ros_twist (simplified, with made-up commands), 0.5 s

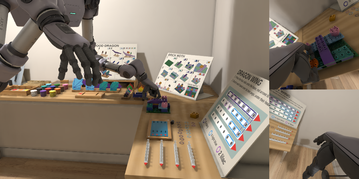R 451 -330 307, 0 0 -100, 100 0 0, 96, tips 15 -12 123, 26 105 124, 5 106 125, -16 106 122, -40 102 103. L 325 397 27, -7 -6 -100, -84 -53 9, 14, tips 15 -25 108, 23 -64 107, 5 -45 63, -12 -43 55, -28 -40 51. Base. Camera 839 -745 414, -46 85 -25, 88 48 -1

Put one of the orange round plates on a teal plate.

right_twist: {linear: {x: 0.000, y: 0.000, z: 0.000}, angular: {x: 0.00, y: 0.00, z: 0.00}}
right_gripper: {position: 0.096}
right_thumb: {thumb_x: 0.000, thumb_y: 0.000, thumb_z: 0.000}
right_index: {index_x: 0.000, index_y: 0.000, index_z: 0.000}
right_middle: {middle_x: 0.000, middle_y: 0.000, middle_z: 0.000}
right_ring: {ring_x: 0.000, ring_y: 0.000, ring_z: 0.000}
right_little: {little_x: 0.000, little_y: 0.000, little_z: 0.000}
left_twist: {linear: {x: 0.001, y: -0.001, z: 0.013}, angular: {x: 0.06, y: -0.10, z: 0.00}}
left_gripper: {position: 0.017}
left_thumb: {thumb_x: -0.006, thumb_y: 0.041, thumb_z: 0.012}
left_index: {index_x: 0.002, index_y: -0.031, index_z: 0.012}
left_middle: {middle_x: 0.000, middle_y: 0.000, middle_z: 0.000}
left_ring: {ring_x: 0.000, ring_y: 0.000, ring_z: 0.000}
left_little: {little_x: 0.000, little_y: 0.000, little_z: 0.000}
cmd_vel: {linear: {x: 0.000, y: 0.000}, angular: {z: 0.000}}
